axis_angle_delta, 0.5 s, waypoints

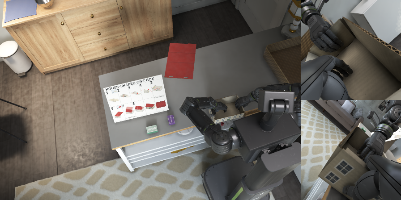R 406 -150 775, 1 11 -99, 16 98 11, 4, tips 13 32 104, 17 48 105, 4 49 104, -11 51 102, -23 55 92. L 436 -8 757, 1 -1 -100, 7 100 0, 61, tips 12 -3 104, 18 -77 106, 4 -77 105, -11 -75 102, -23 -78 91. Base. Camera -323 552 2518, 51 -6 -86, -30 -95 -12

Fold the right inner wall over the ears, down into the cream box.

right position: 0.3 0.0 -0.4; rotation: -0.84 0.07 -0.54 2.6; gripper: 0.0; thumb: 0.6 3.6 -2.3; index: -0.1 -2.2 -1.1; middle: 0.0 -0.7 -0.3; ring: 0.0 -0.4 -0.1; little: 0.0 -0.2 0.0
left position: -0.2 0.4 -1.3; rotation: 0.99 0.13 0.02 2.4; gripper: 4.6; thumb: 0.0 -0.1 0.0; index: 0.0 0.2 0.0; middle: -0.1 0.8 0.2; ring: 0.0 0.1 0.0; little: 0.0 0.0 0.0
base: 0.0 0.0 0.0
